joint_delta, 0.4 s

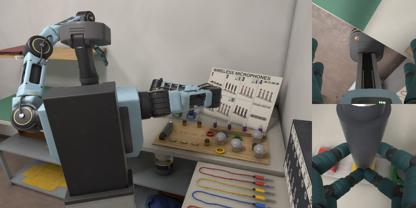R joints 65 70 -72 120 -149 72 -14, 567 -331 902, 74 -25 -63, -32 -95 -1, 28, tips 19 -22 130, 19 22 131, -19 5 126, -19 -5 126. L joints 144 -1 -128 50 -28 104 -51, 483 38 1179, 0 0 -100, 0 -100 0, 112, tips 19 66 131, 19 -66 131, -19 -66 131, -19 66 131. Torso joints 605. Base. Camera -713 -133 1441, 91 -11 -40, -14 -99 -6

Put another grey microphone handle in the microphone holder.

R486493490494458489517485t500523491i500464482m500483489r500517489 B500500500
